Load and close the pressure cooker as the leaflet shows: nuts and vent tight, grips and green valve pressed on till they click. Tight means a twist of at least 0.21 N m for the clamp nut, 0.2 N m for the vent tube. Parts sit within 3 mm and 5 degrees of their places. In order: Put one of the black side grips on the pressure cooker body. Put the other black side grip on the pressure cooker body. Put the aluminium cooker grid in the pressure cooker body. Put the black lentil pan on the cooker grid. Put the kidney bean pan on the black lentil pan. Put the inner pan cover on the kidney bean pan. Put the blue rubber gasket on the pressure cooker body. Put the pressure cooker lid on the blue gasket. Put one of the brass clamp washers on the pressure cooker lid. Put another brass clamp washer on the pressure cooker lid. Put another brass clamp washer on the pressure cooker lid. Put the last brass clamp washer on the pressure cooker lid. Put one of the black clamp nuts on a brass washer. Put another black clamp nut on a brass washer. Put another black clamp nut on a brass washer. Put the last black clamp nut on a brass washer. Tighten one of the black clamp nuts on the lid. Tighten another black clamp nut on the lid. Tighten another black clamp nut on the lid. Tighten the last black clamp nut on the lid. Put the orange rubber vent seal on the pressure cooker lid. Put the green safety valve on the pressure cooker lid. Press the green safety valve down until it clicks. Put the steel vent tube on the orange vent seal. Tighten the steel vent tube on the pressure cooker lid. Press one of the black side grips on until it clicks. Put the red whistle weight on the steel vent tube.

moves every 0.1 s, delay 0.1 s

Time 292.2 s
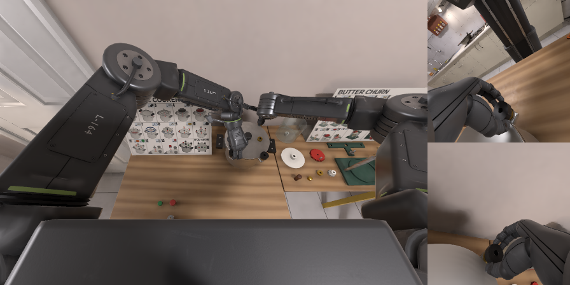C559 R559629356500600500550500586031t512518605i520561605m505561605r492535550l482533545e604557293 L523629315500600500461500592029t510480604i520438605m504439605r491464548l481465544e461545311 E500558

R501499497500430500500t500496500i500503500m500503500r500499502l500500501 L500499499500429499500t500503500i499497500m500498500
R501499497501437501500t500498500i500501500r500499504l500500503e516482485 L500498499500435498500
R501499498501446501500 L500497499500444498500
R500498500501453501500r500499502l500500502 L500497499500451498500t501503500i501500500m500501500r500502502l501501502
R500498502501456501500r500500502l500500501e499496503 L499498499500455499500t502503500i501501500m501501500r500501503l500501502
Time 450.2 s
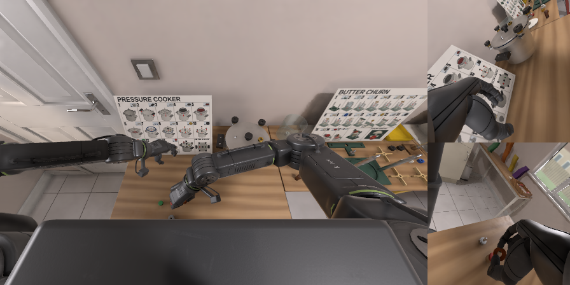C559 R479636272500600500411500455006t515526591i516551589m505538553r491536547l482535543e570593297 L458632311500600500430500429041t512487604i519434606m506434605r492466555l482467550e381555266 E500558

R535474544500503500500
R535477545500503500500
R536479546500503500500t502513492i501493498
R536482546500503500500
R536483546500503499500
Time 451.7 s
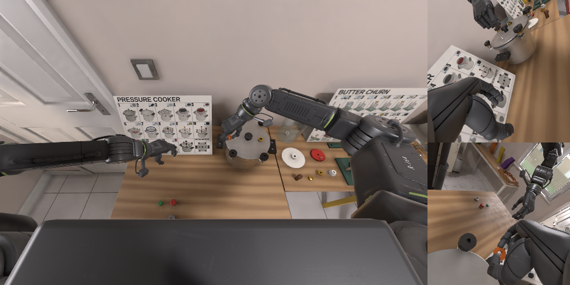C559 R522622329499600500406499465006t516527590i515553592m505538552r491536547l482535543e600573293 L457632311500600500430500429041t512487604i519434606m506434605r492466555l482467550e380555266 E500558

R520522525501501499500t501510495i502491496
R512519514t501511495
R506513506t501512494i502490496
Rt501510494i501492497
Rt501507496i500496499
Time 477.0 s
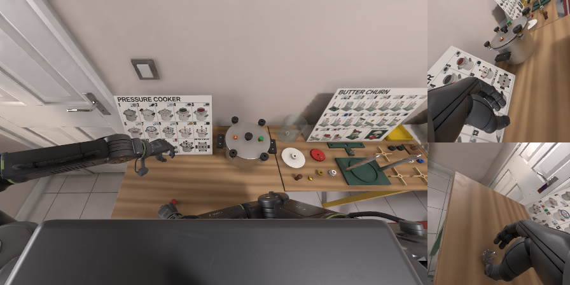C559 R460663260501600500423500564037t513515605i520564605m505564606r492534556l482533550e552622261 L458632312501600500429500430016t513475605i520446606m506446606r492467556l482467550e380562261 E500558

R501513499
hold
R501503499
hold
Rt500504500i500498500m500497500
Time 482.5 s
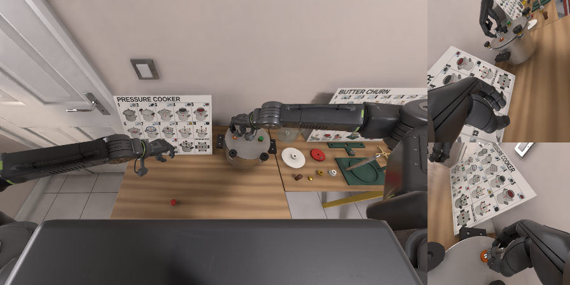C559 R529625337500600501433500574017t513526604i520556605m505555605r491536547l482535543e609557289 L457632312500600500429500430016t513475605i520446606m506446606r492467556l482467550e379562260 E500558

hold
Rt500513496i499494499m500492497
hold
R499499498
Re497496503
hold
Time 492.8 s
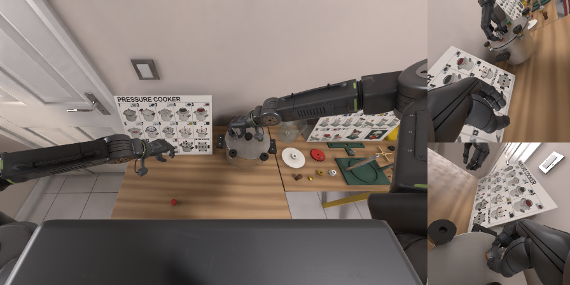C559 R529630337501600499415502552017t513525604i520555604m505554604r492534549l482533544e600541297 L457632312501600500429500430016t513475605i520446606m506446606r492467556l482467550e380562261 E500558

R501499499501537500500
R501499499501550499500i499495499r500501499l500501499
R500499500502563499500e492539504
R500498500502572500500e476530515
R500498500502567500500e467515522
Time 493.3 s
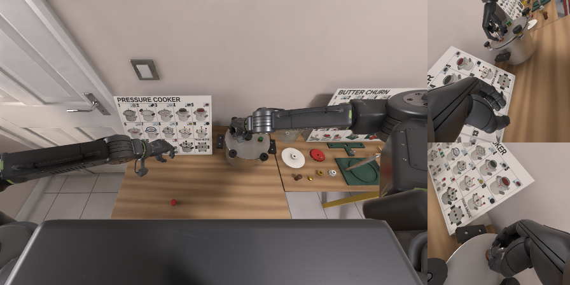C559 R528630337501600498460503592017t512525604i520555605m505555605r492535547l482535543e605555294 L457632312500600500429500430016t513475605i520446606m506446606r492467556l482467550e379562261 E500558

R500498500502546500500
hold
R501499500501509499500
Rt504514496r500501499
hold
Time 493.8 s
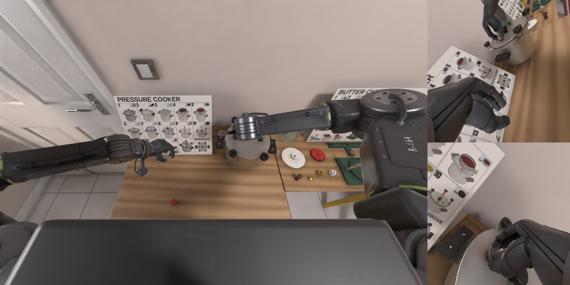C559 R528630337500600500510500600017t512525604i520555605m505554604r492535547l482535543e597559299 L457632312500600500429500430016t513475605i520446606m506446606r492467556l482467550e379562261 E500558

Rt503512497m500496499r500501500
R501499500500499499500t501505499i500498500m500498500r500500501
R501499500500497499500t499500500i500501500m500501500e500494501
R501499500500479500500t499499500r500499500e511485495
R501499500499457500500t500499500i500502500m500502500
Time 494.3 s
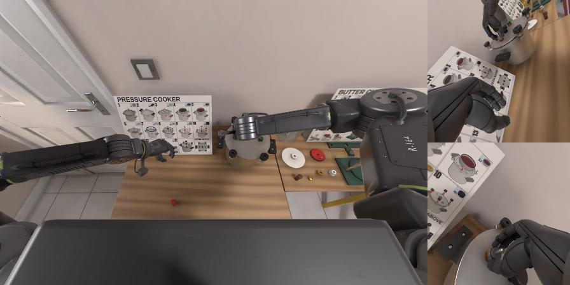C559 R528629337500600500508500600020t512523604i520555605m505555605r492536547l482535542e596559299 L457632312500600500429500430016t513475605i520446606m506446606r492467556l482467550e379562261 E500558

R502499499499438500500t500499500i500503500m500503500
R502500498499430500500t500498499i500504500m500504500e519467487 Le500499501
R503499499500441501500i500502500
R502497500501458502500t500498500i500501500r500500501l500499502
R501497501501473502500t500498500i500501500m500501500r500499503l500499504
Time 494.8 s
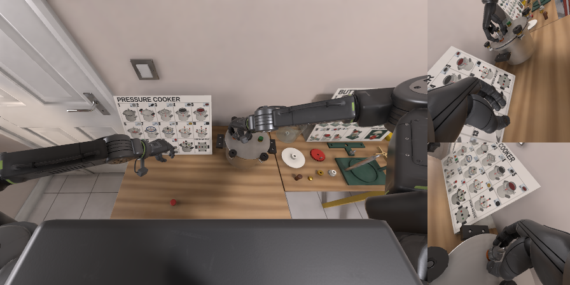C559 R528630337501600499436502577027t512520604i520559605m505559605r492535547l482535542e603549295 L457632312500600500429500430016t513475605i520446606m506446606r492467556l482467550e379562261 E500558

R500498500500481501500m500501500l500499503
R500499499500484500500t501499500r500499505l501499505
R500499498500485500500
R501499498500485500500i500501500r500500504e473469511
R501499499500485500500e474472510
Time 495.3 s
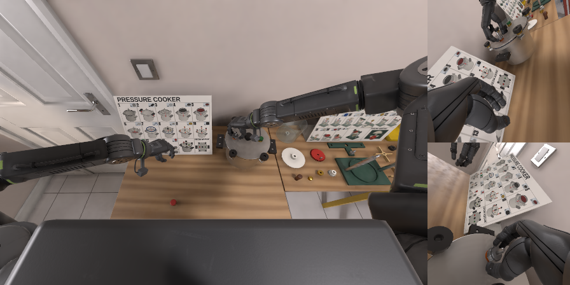C559 R528630337500600499418501557029t513518604i520560605m505560605r492534553l482533549e600539297 L457632312500600500429500430016t513475605i520446606m506446606r492467556l482467550e379562261 E500558

R499499500500485500500r500500502l500500501
R499499501501484500500
R500500500500474500500e533562487
R502500498500461500500
R505499498499450501500
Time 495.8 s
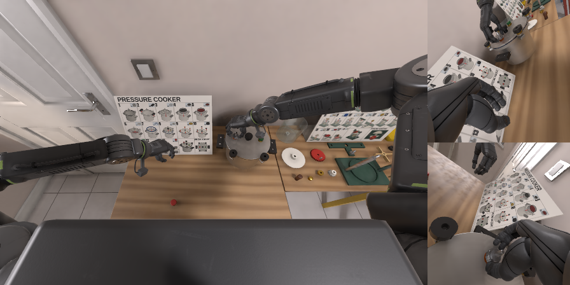C559 R528630337502600499406502534030t513518604i520561605m505560605r492534555l482533550e599540298 L457632312501600500429501430016t513475605i520446606m506446606r492467556l482467550e380562261 E500558

R504498498499439502500
R501498499499432502500i500501500m501501500
R498499499499427502500t500505500i500498500m500498500r500500499
R498499499500432502500t500502500r499500500e450511526
R498499498500453501500t500503500i500496500m500496500
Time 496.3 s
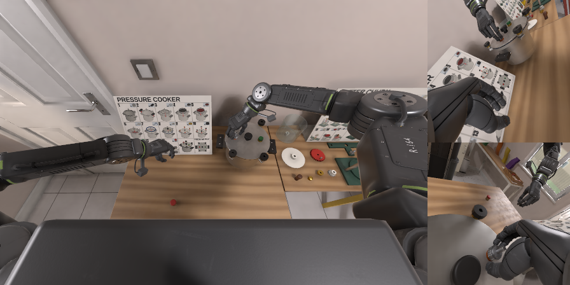C559 R529630337501600499413501451027t513520604i520560605m505560605r492534555l482533550e596560299 L457632312500600500429500430016t513475605i520446606m506446606r492467556l482467550e379562261 E500558

R500499499500483500500t500503500i500496500m500496500
R501499499500520499500i500496500m500496500e512495495
R502500499500548499500t500503500i500496500
R503500498501566499500i500499500m500499500e544485477
R502499499501570500500t501508498i499497499m500497499r501500498l500500498
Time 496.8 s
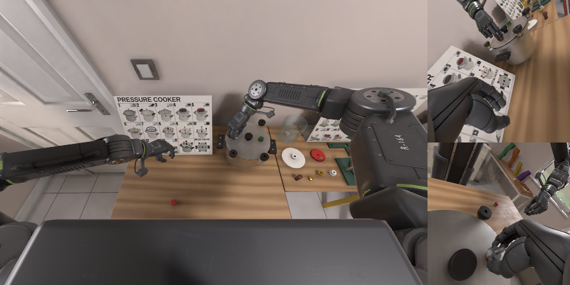C559 R529630337501600499412501452020t513523604i520556605m505555605r491534555l482533550e592560301 L457632311501600500429501430016t513475605i520446606m506446606r492467556l482467550e380562261 E500558

R501498499501564501500t501514496i499494498m500494497l501500498
R500498499501556501500i499493498m500493497r500500497e515465491 Le501501502
R500499500501549501500t501513496i499491498m500491497l501500498
R500498499501543501500r500500498e488453506
R500498498500537502500r500500498l500500498
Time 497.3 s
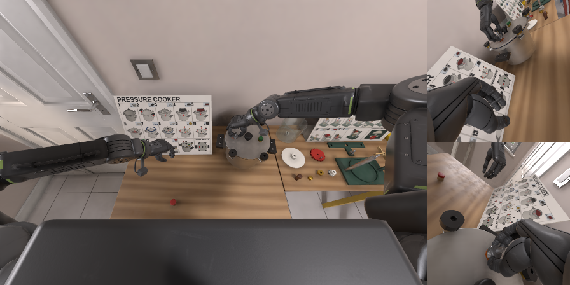C559 R529630338502600499405502532017t514526604i521556605m505554605r492534552l483533547e602549296 L457632312500600500429500430016t513475605i520446606m506446606r492467556l482467550e379562261 E500558

R499498497500533502500m500493498r500500498l500500498e509507494
R500499498500532502500
R501499499501537501500i498493498r500500498l500500498
R501498499501549500500
R501498499501562499500e495538502
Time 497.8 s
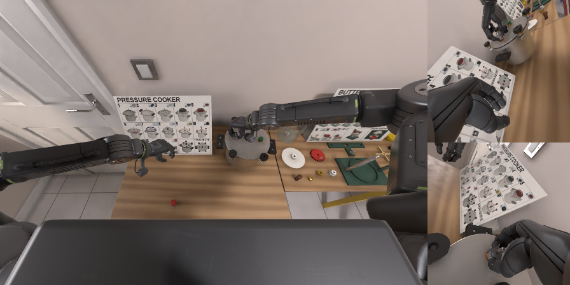C559 R528630337501600498431502572017t512525604i520555605m506555605r492534549l482533545e605549294 L457632311500600500429500430016t513475605i520446606m506446606r492467556l482467550e379562261 E500558

R501498500502571499500r500501499l500501499e479528514
R501498500502568500500t501509498i499495499m499495498e467515522
R500498500502547500500t500502500i500499500m500499500r500500501l500500501
R501498500502517500500t499500500i500501500m500501500r500499501l500499501e484493511
R501499500501480499500t500500499i500502500m501502500
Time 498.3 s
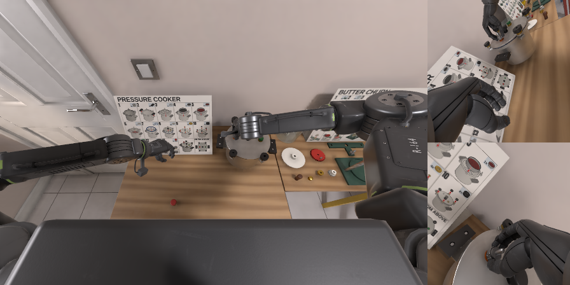C559 R529630337499600499505501600019t512523605i520555605m505554605r492534549l482533544e599559298 L457632312501600500429500430016t513475605i520446606m506446606r492467556l482467550e380562261 E500558

R502499499500452499500t500500499i500503500m500503500
R502500498499434500500t500499499i500503500m500504500e524471486
R502499498499432501500t500498500i500504500m500504500
R502498499500447502500
R501497500501464502500t500498500m500502500r500500502l501500501
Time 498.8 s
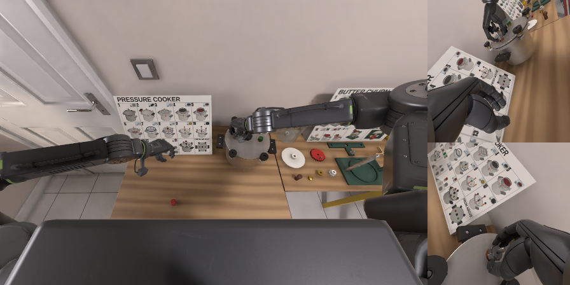C559 R528630337502600498442502582027t512520604i520559605m506559605r492533549l482533545e603551295 L457632312500600500429500430016t513475605i520446606m506446606r492467556l482467550e379562261 E500558

R500498500501477501500
R500499499500482501500t501498500r500501504l500501503
R500499499500484500500l500500503
R501499499500484500500r500501503l500500503
R501499498499484500500r500500502e471467512
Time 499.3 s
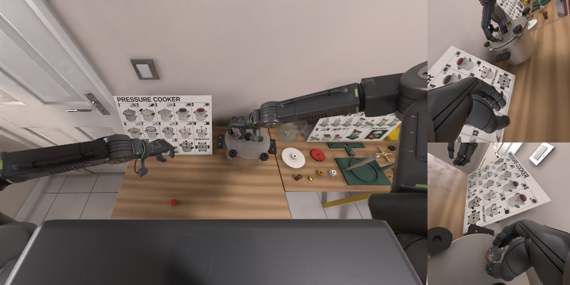C559 R528630337500600499419501558030t513518604i520561605m506561605r492534553l482533548e601541296 L457632312500600500429500430016t513475605i520446606m506446606r492467556l482467550e379562261 E500558

R500499499500485500500l500500502e478479509
R499499501501485501500
R499500501501478500500e528547489
R501500499500466500500e534571485 Le500499501
R504499498500455500500
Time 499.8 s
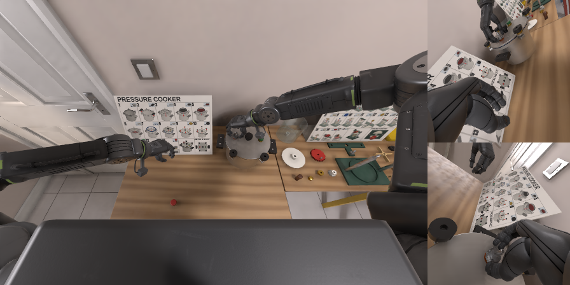C559 R528630337501600499407501537030t513518604i520561605m506561605r492534555l482533550e598538298 L457632311501600500429501430016t513475605i520446606m506446606r492467556l482467550e380562261 E500558

R505498498500444501500
R502498499500435502500t500501501i500499500m500499500
R499499499499428502500t500502500i499498500m500498500
R498499499499427502500t500501500i500499500e448516528
R498499498499444501500t500505500i500495500m500495500
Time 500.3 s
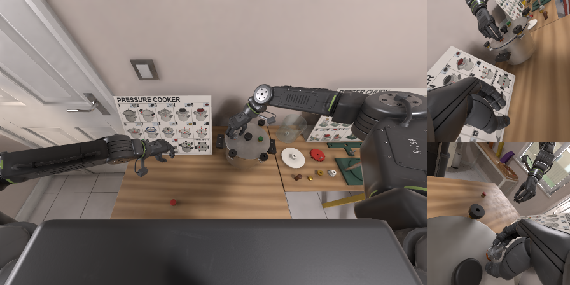C559 R529630337501600500409501458028t513519604i520560605m506559605r492534555l482533550e598560298 L457632312500600500429500430016t513475605i520446606m506446606r492467556l482467550e379562261 E500558

R499499499500469501500t500504499i500498499m500498499
R501499499500506499500t500509498i499496499m499496498r500500498l500500498e501495500
R502500499501538499500t501514496i499493498m499493497l501500498 Le501504500
R503499499501561499500t501515496i499492498r500500497
R502499498501570500500l501500498e545481475
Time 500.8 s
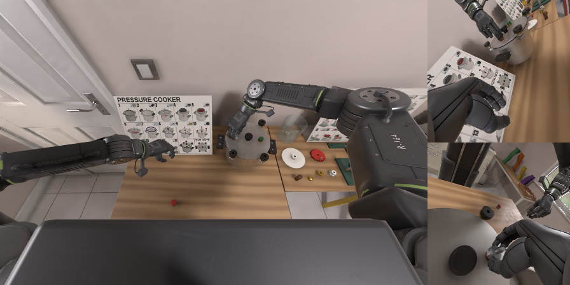C559 R529630337501600500416501446018t512525603i520556605m505555604r492534553l482533548e591560302 L457632311501600500429500430016t513475605i520446606m506446606r492467556l482467550e379562260 E500558

R502499499500567500500t502512497r500500498
R501499499500559501500m500494498r500500498l500500498
R500499499501551501500i499492498r499500498l500500498e503459498
R500499499501545501500
R500499498500539502500r500500498l500500498e491463504
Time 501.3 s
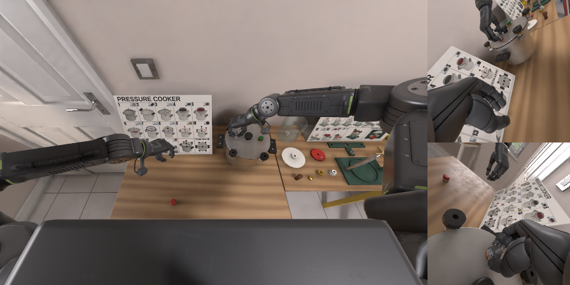C559 R529630338502600499404502527017t513525604i520556605m505554604r492534550l482533546e603550296 L457632312501600500429500430016t513475605i520446606m506446606r492467556l482467550e379562261 E500558

R499499497500534502500e504496497
R499499498500532502500
R500499499501533501500
R501499499501542500500t504513496r500501499l500501499
R501499499501556499500
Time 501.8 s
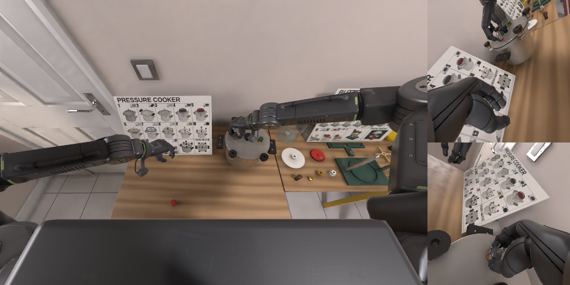C559 R528630337500600499427501568017t511525604i520555605m505554604r492534548l482533544e604548294 L457632311500600500429500430016t513475605i520446606m506446606r492467556l482467550e379562260 E500558

R501499500501567499500e487534508
R500499500502573500500e471524519
R500498500502559500500t504513496m500495499r499501499l500501500e468512521
R500498500502538500500
hold
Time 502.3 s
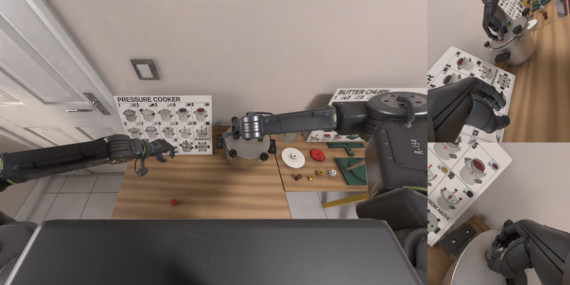C559 R529630337500600499501501600017t513525604i520555605m505554604r492535547l482534543e600559297 L457632312500600500429500430016t513475605i520446606m506446606r492467556l482467550e379562261 E500558

hold
hold
hold
R501499500500498499500t502510497i499496499m500498499e500495501
R501499500500493500500t500502500i500499500m500499500e501492500
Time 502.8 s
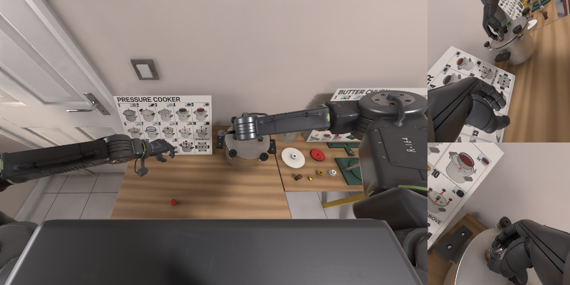C559 R528630337500600500511500599017t513524604i520554605m505553604r491535547l482535543e596560299 L457632312500600500429500430016t513475605i520446606m506446606r492467556l482467550e379562261 E500558

R501499500500474500500t500499500i500501500m500501500
R501499500499453500500t500499500i500502500m500502500e522479487
R501500499499436500500t500499500i500503500m500503500
R502500498499431500500t500499500i500503500m500503500e516465490 Le500500501
R502498499500444501500t500498500m500503500
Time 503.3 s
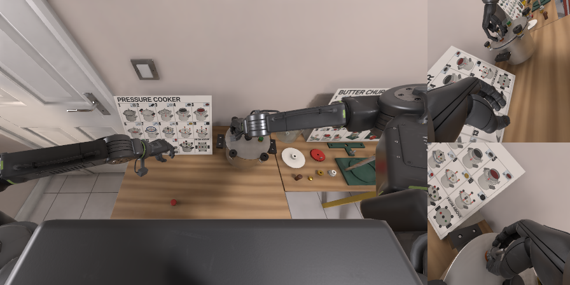C559 R528630337501600498462502592023t513521604i520557605m505556605r491535547l482535543e602554296 L457632312501600500429500430016t513475605i520446606m506446606r492467556l482467550e379562261 E500558

R502497500501461502500i500502500m500503500r500500501l500500501
R501497501501475502500t500498500
R500498499500481501500m500502500r500499503
R500499499500484500500i500501501r500498504l501498503
R500499499500485500500t500499500m501501501r500499505l500499503e476468511
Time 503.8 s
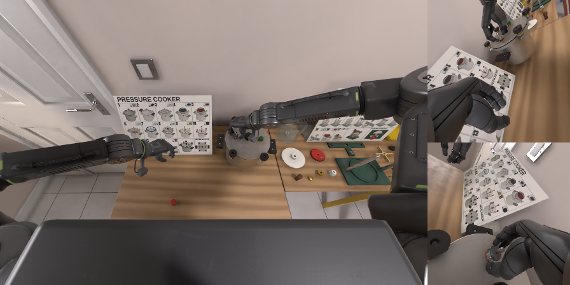C559 R529630337500600499422501562028t513519604i520559605m505560605r491535549l481535544e602543296 L457632312500600500429500430016t513475605i520446606m506446606r492467556l482467550e379562261 E500558

R501500498500485500500e471467512
R501499499500485500500r500501503l501499502e475475510
R499499500500485500500r500500502l501499503
R499499501501481500500
R500500499500470500500i500501500r500500501e534567485 Le500500501
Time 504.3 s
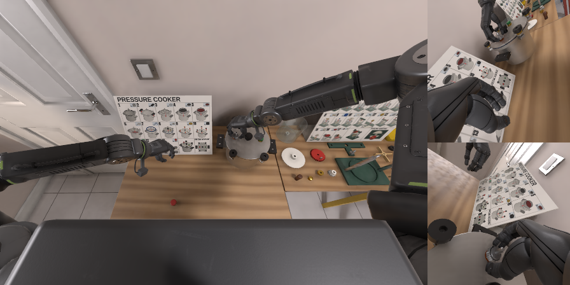C559 R529630337501600499411501545030t512518604i520560606m506560606r491534555l482533549e595534299 L457632311501600500429500430016t513475605i520446606m506446606r492467556l482467550e380562261 E500558

R503499498500458500500
R505499498499447501500
R503498499499437502500
R500499499499430502500t500501500i500498500m500499500
R498499498499426502500e451521526
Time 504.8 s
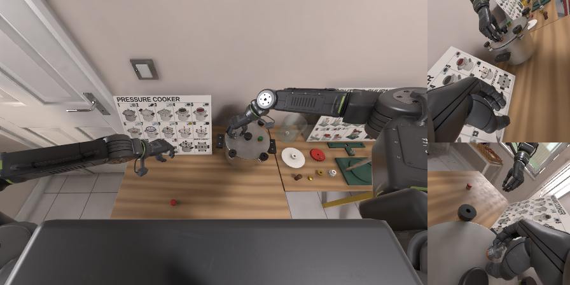C559 R529630338502600499401502483030t512518604i520561606m506560606r491534555l482533550e601556296 L457632312500600500429500430016t513475605i520446606m506446606r492467556l482467550e379562261 E500558

R498499498499438502500t500505500i500494500m500495500e452508525
Rt500502500i499498500m500498500
R500499499500495500500t501507499i499495499m500496499r500500499l500500499
R501499499501529499500t500503500m500497499r500499500l500500501e520493491
R502500499501554499500t500503499i500496499l501500500
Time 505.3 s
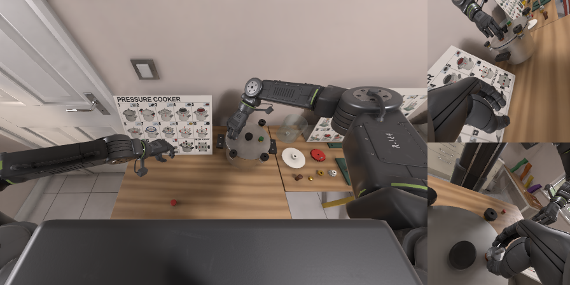C559 R529629337500600499427499432021t513523604i520556605m506556605r491534555l482533549e589561303 L457632311501600500429500430016t513475605i520446606m506446606r492467556l482467550e380562260 E500558

R502499499501568499500t501508498i500494499m499495499r500500498l500501499
R502499499501569500500t502515496i499491498m499493498l501500498e538476478
R501499499501562501500m499492497r500500497l501500498
R501499499501553502500t502513496i498490497m500491497l501500498
R500499500501547501500r500500498l500500498
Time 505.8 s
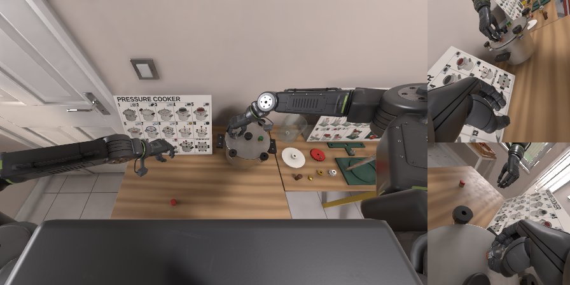C559 R529630338502600500400502510017t512526604i521555606m505555605r492534553l483533548e602554296 L457632312501600500429500430016t513475605i520446606m506446606r492467556l482467550e379562261 E500558

R501499499500541501500r500500498l500500498e489457505
R500499498500536501500i498490497m500493497r500500498l500500498e497484501
R500499497500532502500
R501499499501532501500r500501498l500501498
R501499499501538501500
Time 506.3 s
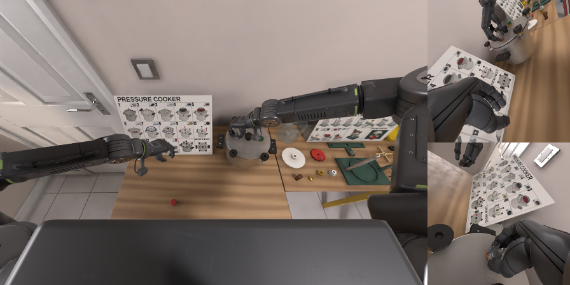C559 R529630337501600498419502559017t512524604i520554605m505554605r492533550l482533545e602544296 L457632312501600500429500430016t513475605i520446606m506446606r492467556l482467550e380562261 E500558

R501499499501551500500
R501498499501564500500
R501498500502572500500t503514496r500501499l500501499e476529515
R501498500502564500500t502508498i499495499m500496499e466513522
R501498500502542499500t500501500i500499500m500499500r500499500l500499500
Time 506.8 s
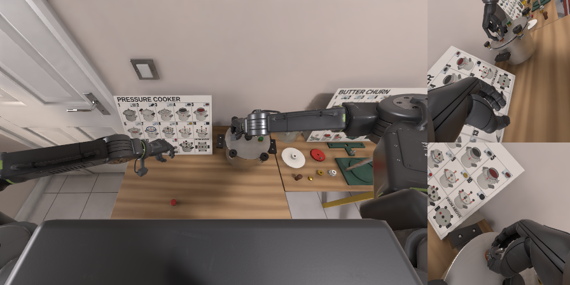C559 R529630337500600498482502598017t513524604i520554605m505554605r492535548l482535543e603559295 L457632312500600500429500430016t513475605i520446606m506446606r492467556l482467550e379562261 E500558

R501499500502509499500t499500500i500501500m500501500r500499501l500499501e490491508
R501499499501474499500t500500499i500502500m500502500
R501500499500447500500t500500499i500503500m500503500e524476486
R502500498499432500500t500499500i500503500m500504500
R502499498499434501500t499498500i500504500m500504500e513464491
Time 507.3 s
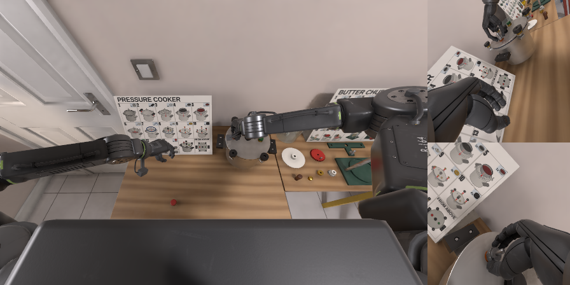C559 R528630337501600499473501596023t512521604i520556605m505556605r492534549l482534544e601556297 L457632312501600500429501430016t513475605i520446606m506446606r492467556l482467550e379562261 E500558

R501497499500450502500t500498500m500503500r500500501l500500501
R500497500501467502500i500503500m500502500r500500503l501499502
R500498500501478501500t501499500r500500503
R500499499500482501500m500501500r500500503l501499502e485475508
R500499498500484501500t501499500r500500504
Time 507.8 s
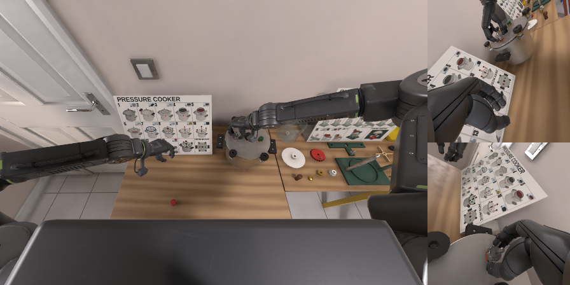C559 R529630337501600499424501565029t512519604i520561605m505560605r492534552l482533546e603545295 L457632312501600500429500430016t513475605i520446606m506446606r492467556l482467550e379562261 E500558

R501499499500485500500l500500501
R501499498499485500500l500500501e472468511
R500499500500485500500l500500501e484485507
R499499501501484500500l500500501
R499499501501476500500l500500502e530552488
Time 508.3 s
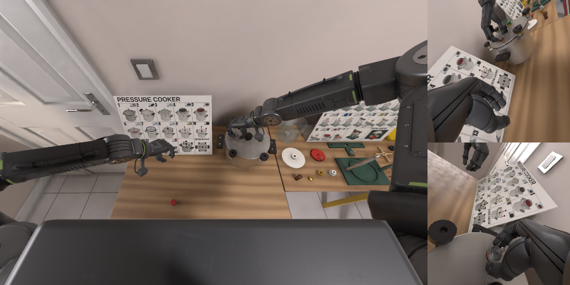C559 R529630337500600499412501547030t513518604i520561605m505561605r492534555l482532548e595534299 L457632311501600500429500430016t513475605i520446606m506446606r492467556l482467550e379562261 E500558

R502500499500464500500e533573485 Le500501500
R505499498499452501500
R505499498500441501500t500500501
R502499498500433502500t500501500i499498500m500499500
R498499499500428502500t500504500i499497500m500498500e457524524
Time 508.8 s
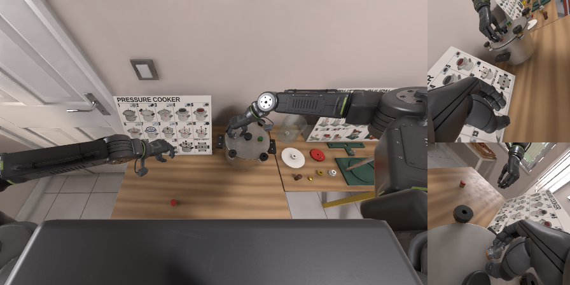C559 R529630337502600499400502492030t513518604i520561605m505561605r492534555l482532550e602555296 L457632312500600500429500430016t513475605i520446606m506446606r492467556l482467550e379562261 E500558

R498499499499429502500t500502500e448511528
R498499499499449501500t500504500i500499500m500495500
R499498499500476500500i500498500m500498500
R501499499500513499500t500508498i500495499m500496499r500500499l500501499
R502499498501543499500t499503500i500495500m500497500r500500501l500500501e531492485
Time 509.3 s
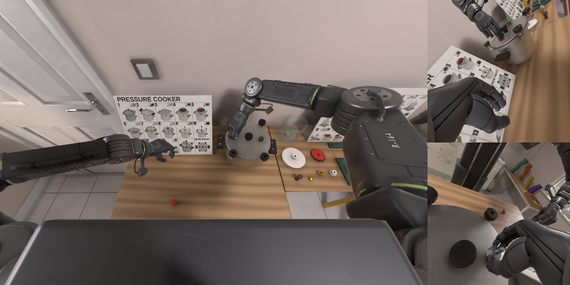C559 R529629337500600499429499429022t513523604i520558605m505557605r492534555l482532550e589561303 L457632311501600500429500430016t513475605i520446606m506446606r492467556l482467550e380562260 E500558

R503500498501563499500t500504499i500498499m500498499r499500500l500500501
R502499498501571500500t502509498i499496499m500496499r500500498l500500499e541479477
R502499499501566500500t503515495i499493498m500493497l501500498
R501499499500557501500t503513496
R500499500501550502500i499491498m499491497r500500498l501501498e500457500
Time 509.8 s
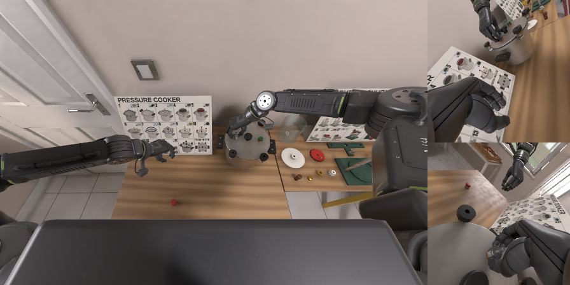C559 R529631338502600500400502502017t513526603i520556605m506556605r492534553l482533548e601556297 L457633312501600500429501430016t513475605i520446606m506446606r492467556l482467550e379562261 E500558

R500499499501544502500r500500498l501500498e490453505
R500498498500538502500t501513496r500500498l500500498e493470503
R499498497500534501500t500514496m500495498r500500498l500500498e507503495
R500499498500533501500
R501499499501535500500i498493498m500494498r500500498l500500498
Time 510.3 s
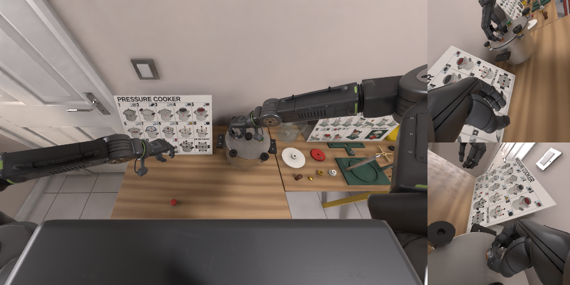C559 R529630337501600498417502556017t513525604i520555605m505554605r492534551l482533545e602543296 L457632312501600500429500430016t513475605i520446606m506446606r492467556l482467550e380562261 E500558

R501499499501546500500
R501499500501559500500
R500498500502570500500t502513496r500501498l500501499e482533511
R500498500502571500500e468520521
R500498500502553500500
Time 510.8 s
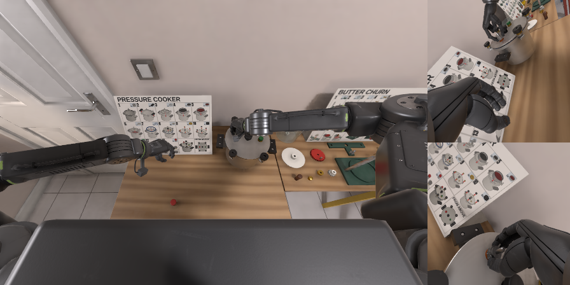C559 R529630337500600498474502597017t513525604i520556605m505554605r492534548l482534544e604558294 L457632312500600500429500430016t513475605i520446606m506446606r492467556l482467550e379562261 E500558

R501498500502531500500
Rr499501499l500501500
hold
R501499500500501499500
R501499500
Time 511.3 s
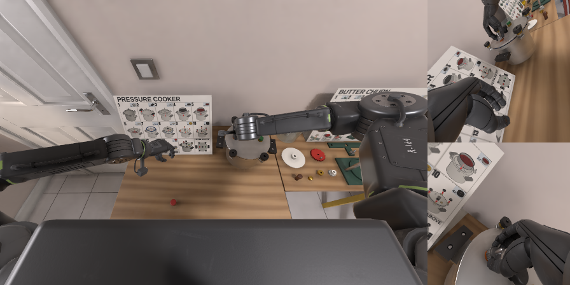C559 R529630337499600500510500599017t513524604i520555605m505553605r491535547l482535543e597560299 L457632312501600500429500430016t513475605i520446606m506446606r492467556l482467550e379562261 E500558

hold
R501499500500499499500t501508498i500497499m500498499e499493502
R501499500500498500500t501500500i500501500m500499500e499491502
R501499500500485500500t500499500m500501500e508487497
R501499500499463500500t500499500i500502500m500502500
